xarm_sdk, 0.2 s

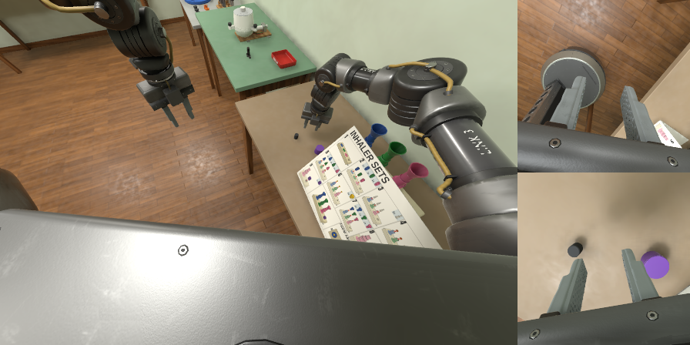R 687 -180 950, 20 -4 -98, -22 -98 0, 40. L 471 262 1171, 0 0 -100, 71 -71 0, 40. Camera 115 6 1539, 47 4 -88, 9 -100 0
right.set_servo_cartesian([687.2, -179.9, 949.9, -179.8, -11.7, -12.6])
right.set_gripper_position(312)
left.set_servo_cartesian([471.1, 261.5, 1170.7, 179.9, -0.1, 45.0])
left.set_gripper_position(309)

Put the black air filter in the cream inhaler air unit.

right.set_servo_cartesian([698.5, -147.5, 917.7, -180.3, -11.9, -14.0])
left.set_servo_cartesian([470.7, 261.2, 1170.8, 179.8, -0.1, 45.2])
